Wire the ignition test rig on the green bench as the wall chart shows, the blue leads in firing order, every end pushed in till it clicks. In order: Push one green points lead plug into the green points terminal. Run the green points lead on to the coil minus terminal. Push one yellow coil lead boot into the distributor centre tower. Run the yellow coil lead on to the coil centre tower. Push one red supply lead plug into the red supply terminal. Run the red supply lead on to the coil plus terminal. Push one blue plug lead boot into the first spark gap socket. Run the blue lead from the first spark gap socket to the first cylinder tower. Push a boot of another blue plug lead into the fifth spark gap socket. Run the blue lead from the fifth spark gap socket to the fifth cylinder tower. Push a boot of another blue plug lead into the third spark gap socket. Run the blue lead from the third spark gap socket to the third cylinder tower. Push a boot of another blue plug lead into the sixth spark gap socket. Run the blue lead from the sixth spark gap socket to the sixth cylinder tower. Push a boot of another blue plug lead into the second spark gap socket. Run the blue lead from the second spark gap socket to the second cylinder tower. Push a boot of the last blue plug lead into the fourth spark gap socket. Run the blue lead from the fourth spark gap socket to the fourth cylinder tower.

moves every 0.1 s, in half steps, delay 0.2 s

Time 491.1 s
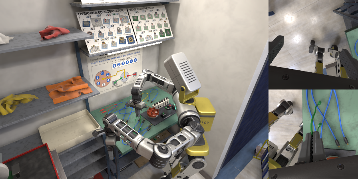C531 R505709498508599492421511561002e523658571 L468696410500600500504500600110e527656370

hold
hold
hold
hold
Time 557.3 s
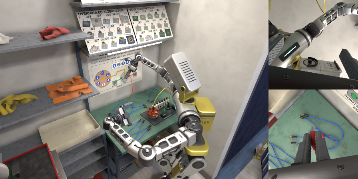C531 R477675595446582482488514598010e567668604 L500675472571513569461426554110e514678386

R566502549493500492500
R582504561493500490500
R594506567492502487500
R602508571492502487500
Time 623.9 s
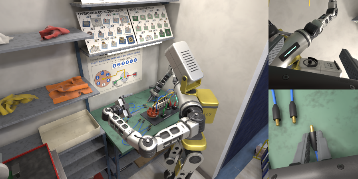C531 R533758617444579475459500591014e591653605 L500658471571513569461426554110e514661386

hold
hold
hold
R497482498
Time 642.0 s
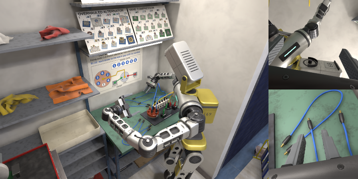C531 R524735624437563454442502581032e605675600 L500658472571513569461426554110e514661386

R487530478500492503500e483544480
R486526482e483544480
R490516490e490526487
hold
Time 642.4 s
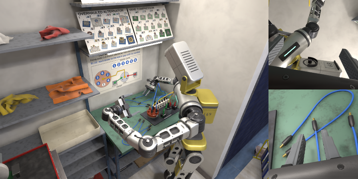C531 R522741619439561449436500577032e602689594 L500658471571513569461426554110e514661386

hold
R500498500
hold
R500496500
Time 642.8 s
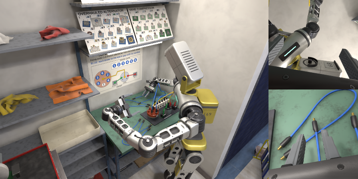C531 R521743617439561449436500577032e600692593 L500658471571513569461426554110e514661386

R500482500
R500464500
R500450500
R500448500
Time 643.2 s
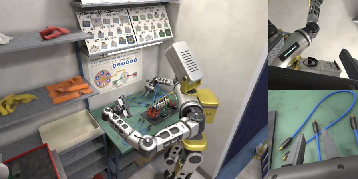C531 R520740617439561449436500577032e601692593 L500658472571513569461426554110e514661386

R500456500
R500470500
R500484500
hold
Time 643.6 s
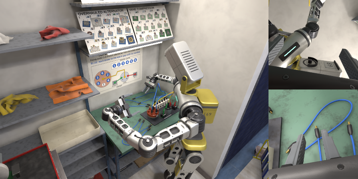C531 R521730617439561449436500577032e604688594 L500658471571513569461426554110e514661386

hold
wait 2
Re504476511
Re506458519
Re505450521
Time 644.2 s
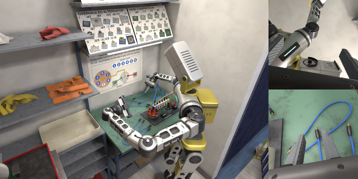C531 R521729617439561449436500577032e605687594 L500658472571513569461426554110e514661386

Re501452518
Re497454518
Re497454515
Re491456516
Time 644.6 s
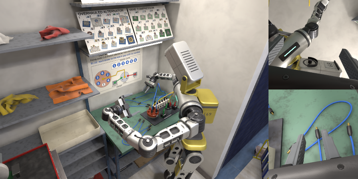C531 R521729617439561449436500577032e606677598 L500658472571513569461426554110e514661386

Re487458515
Re486462512
Re488466509
Re486468509
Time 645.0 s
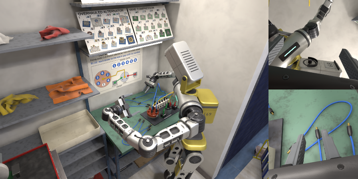C531 R521729617439561449436500577032e604668602 L500658471571513569461426554110e514661386

Re484470508
Re481472509
Re482472507
Re482476507
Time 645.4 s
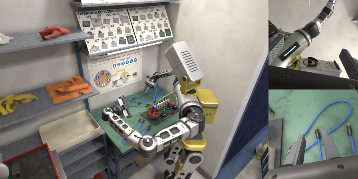C531 R521729617439561449436500577032e601660603 L500658471571513569461426554110e514661386

hold
Re485486504
Re483484503
Re480478503 Le498500499
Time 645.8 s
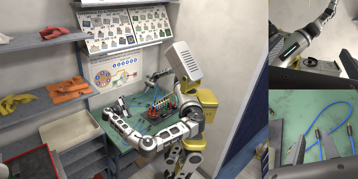C531 R521729617439561449436500577032e598656604 L500658471571513569461426554110e514661386

hold
hold
hold
hold
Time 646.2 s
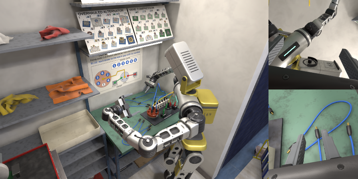C531 R521729617439561449436500577032e596653605 L500658472571513569461426554110e514661386

hold
R484544488502500497496
R466588475506500492500
R458606469510500490500
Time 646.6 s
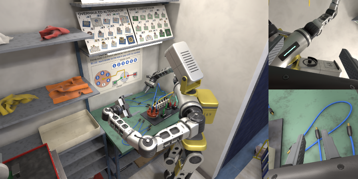C531 R520730617439561449436500577032e596653605 L500658471571513569461426554110e514661386

R461600471510500490500
R469576475
R475552479502500497500
R482532487
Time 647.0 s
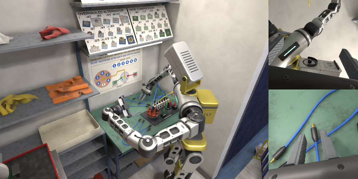C531 R512751610444567452436500576028e581659605 L500658471571513569461426554110e514661386

R487522490
R492514494
R494508495
hold
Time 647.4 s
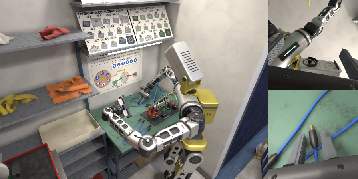C531 R508758608444568453436500577028e574664604 L500658471571513569461426554110e514661386

hold
hold
R500500500500500500472
hold
hold
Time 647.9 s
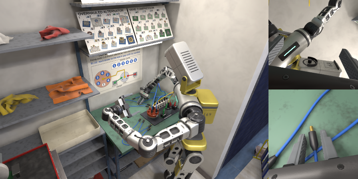C531 R508759607444568453436500577028e573665604 L500658471571513569461426554110e514661386

hold
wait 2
R498478496
R495458494
R494448495500502497500
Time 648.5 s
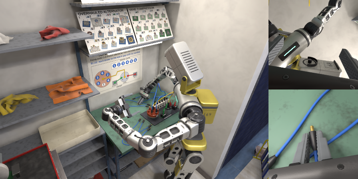C531 R508758607444568453436500577014e573665604 L500658472571513569461426554110e514661386

R497450498500504493500
R506458499499508484500
R514468501498512476500
R522478504500516470500
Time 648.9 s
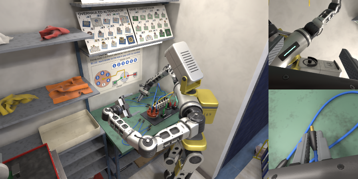C531 R507749606445570454437501578014e580659605 L500658471571513569461426554110e514661386

R525484503501518468500
R530488503501520466500
R533488499500520463500
R536488499501522461500
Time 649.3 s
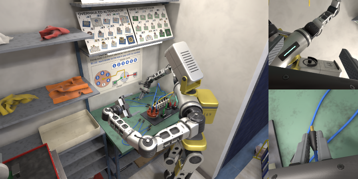C531 R512743607457581460449515585014e588656606 L500658472571513569461426554110e514661386

R540488497503524460500
R544486495502524457500
R544486495503526455500
R546486494504528454500
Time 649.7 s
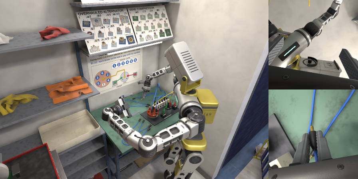C531 R518741606473590466467525591014e592654605 L500658472571513569461426554110e514661386

R549486491503528452500
R550484487503528452500
R548484486504528451500
R548484486504528451500
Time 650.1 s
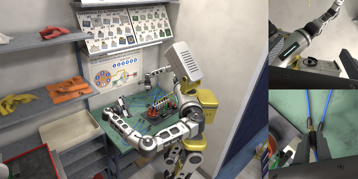C531 R530737605502596471499529596014e592653605 L500658472571513569461426554110e514661386

R547484483504528451500
R547484483507528450500
R549484481507528450500
R549488481506526455500
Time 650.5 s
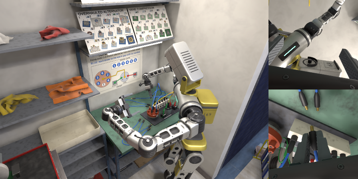C531 R540734601530591471528520594014e589653606 L500658472571513569461426554110e514661386

R545492479505522459500
R549498474504516471500
R551502471502510484500
R546504474500504493500
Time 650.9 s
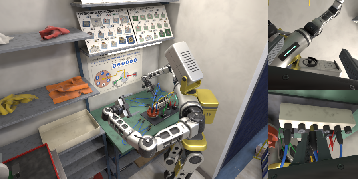C531 R550731597552579467549504587014e585655606 L500658472571513569461426554110e514661386

R535506479
R520504487
hold
hold
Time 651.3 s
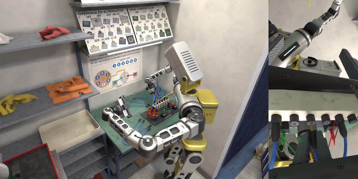C531 R559732592555576466551501586014e590653606 L500658471571513569461426554110e514661386

hold
hold
R502504501
R502508501
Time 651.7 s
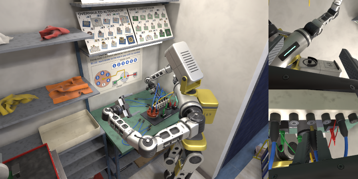C531 R560732592555576466551501586014e590652605 L500658472571513569461426554110e514661386

R502510501
R499510502
R500512500
R500512500
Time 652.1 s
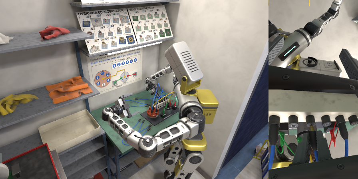C531 R560734592555576466551501586014e590653606 L500658472571513569461426554110e514661386

R502514501
R502514501502500501500
R502514501
R502516501
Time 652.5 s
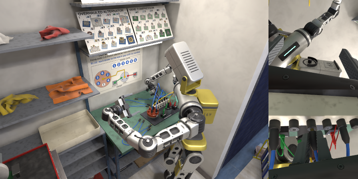C531 R560736592555576466551501586014e589653606 L500658471571513569461426554110e514661386

R502520501502500501500
R503524500502500504500
R503518500
hold
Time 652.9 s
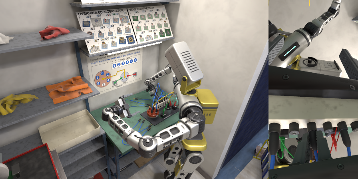C531 R560738592555576466551501586014e588654606 L500658471571513569461426554110e514661386

hold
R503512500
R503506500502500504513
hold
R503502500
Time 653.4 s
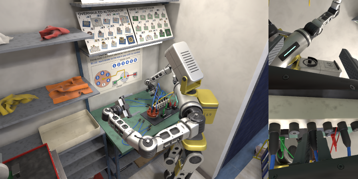C531 R560738592555577466551501586014e588654606 L500658471571513569461426554110e514661386

hold
hold
hold
R479488512
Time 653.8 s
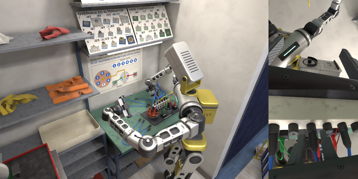C531 R560738592554578467551501586027e589653606 L500658471571513569461426554110e514661386

R461476523
R447470531
R445470534500500500505
R443478540502496511500
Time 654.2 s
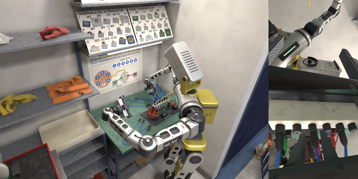C531 R555735595554578467551501586027e587654606 L500658471571513569461426554110e514661386

R442492544505494524500
R447512548510490537500
R453526550513486547500
R458528551515486553500
